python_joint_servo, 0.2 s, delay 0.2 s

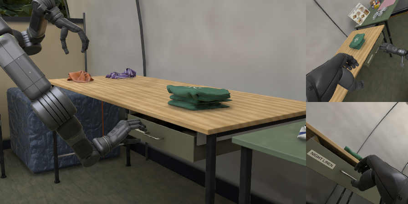R joints 35 40 -82 76 -85 -73 142, 546 -243 705, 94 0 -34, 34 0 94, 29, tips 15 25 124, 21 69 125, 4 70 125, -12 70 122, -27 72 109. L joints 81 31 -53 128 61 -97 50, 415 42 1019, 7 -4 -100, -84 53 -9, 50, tips 15 -14 124, 21 -79 125, 4 -80 125, -13 -80 122, -27 -82 109. Torso joints 233. Base. Camera -121 -1343 1062, 55 82 -18, 83 -55 0
right.servo_j([0.605, 0.691, -1.437, 1.319, -1.476, -1.276, 2.485])
right.gripper.move(0.029)
right.move_thumb(0.015, 0.025, 0.124)
right.move_index(0.021, 0.069, 0.125)
right.move_middle(0.004, 0.070, 0.125)
right.move_ring(-0.012, 0.070, 0.122)
right.move_little(-0.027, 0.072, 0.109)
left.servo_j([1.415, 0.545, -0.926, 2.229, 1.072, -1.685, 0.875])
left.gripper.move(0.050)
left.move_thumb(0.015, -0.014, 0.124)
left.move_index(0.021, -0.079, 0.125)
left.move_middle(0.004, -0.080, 0.125)
left.move_ring(-0.013, -0.080, 0.122)
left.move_little(-0.027, -0.082, 0.109)
torso.move(0.233)
base.move(0.000, 0.000, 0.000)

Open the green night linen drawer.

right.servo_j([0.618, 0.666, -1.434, 1.270, -1.478, -1.261, 2.506])
right.move_thumb(0.015, 0.025, 0.125)
right.move_middle(0.004, 0.069, 0.125)
left.move_index(0.021, -0.080, 0.125)
left.move_ring(-0.012, -0.080, 0.121)
